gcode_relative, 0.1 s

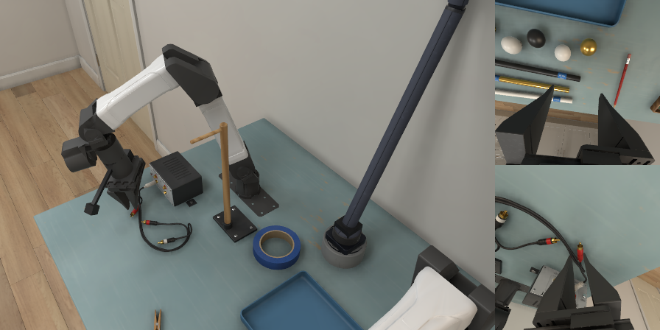R 354 -398 37, -24 -1 -97, 68 -71 -16, 20. L 398 292 112, 5 -3 -100, 4 100 -2, 75. Camera 559 381 831, -44 -61 -66, -81 59 0

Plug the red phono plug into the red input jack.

T1 G91 G1 X-0.4 Y0.1 Z-2.7
